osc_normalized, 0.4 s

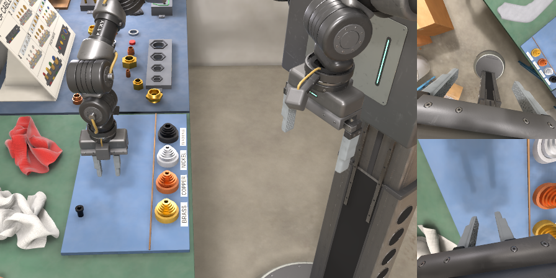R 495 -383 74, -1 0 -100, -83 55 1, 34. L 363 136 465, 0 0 -100, 0 -100 0, 110. Camera 895 547 1020, -47 -60 -65, -80 60 2

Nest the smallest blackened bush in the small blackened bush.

[0.483, 0.178, -0.045, 0.000, 0.000, 0.000, 0.37, 0.000, 0.000, 0.000, 0.000, 0.000, 0.000, -1.00]
